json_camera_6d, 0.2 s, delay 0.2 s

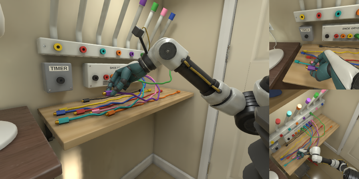R -80 8 440, -53 81 -24, -60 -16 79, 4, tips 13 34 125, 17 61 125, 7 45 62, -10 43 55, -22 42 51. Base. Camera 979, 3 -98 -20
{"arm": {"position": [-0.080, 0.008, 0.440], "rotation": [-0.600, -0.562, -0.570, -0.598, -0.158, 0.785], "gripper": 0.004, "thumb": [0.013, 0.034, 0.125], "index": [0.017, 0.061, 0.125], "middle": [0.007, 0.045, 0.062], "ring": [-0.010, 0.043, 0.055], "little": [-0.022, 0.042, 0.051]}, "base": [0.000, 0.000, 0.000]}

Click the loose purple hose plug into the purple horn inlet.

{"arm": {"position": [-0.064, -0.053, 0.489], "rotation": [-0.734, -0.544, -0.407, -0.328, -0.240, 0.914], "gripper": 0.000, "thumb": [0.018, 0.060, 0.113], "index": [0.020, 0.037, 0.115], "middle": [0.007, 0.045, 0.062], "ring": [-0.010, 0.043, 0.055], "little": [-0.022, 0.042, 0.051]}, "base": [0.000, 0.000, 0.000]}
